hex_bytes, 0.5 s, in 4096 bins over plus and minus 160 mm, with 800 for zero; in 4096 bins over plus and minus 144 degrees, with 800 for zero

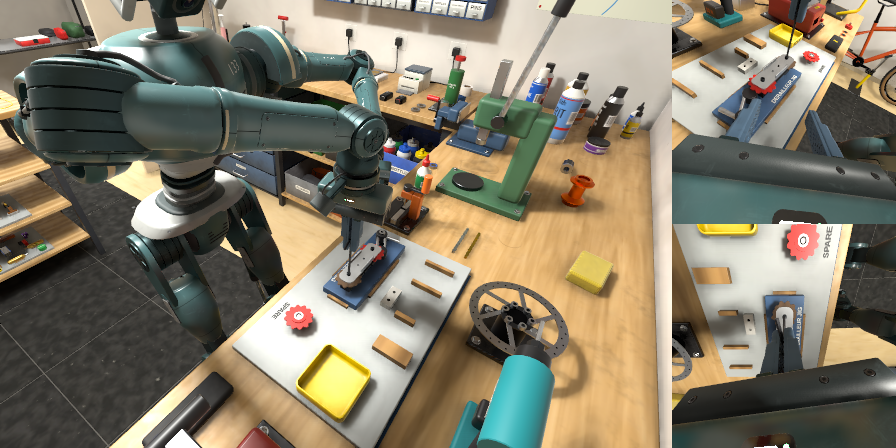R 41 408 445, 1 100 0, -92 1 39, 3. L 69 460 615, -17 46 -87, -98 0 20, 60. Base. Camera 557, 2 64 77, 100 -3 0

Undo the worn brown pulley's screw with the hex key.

7FA7FF8328007FF7A8FF3800800800800800800742800800800
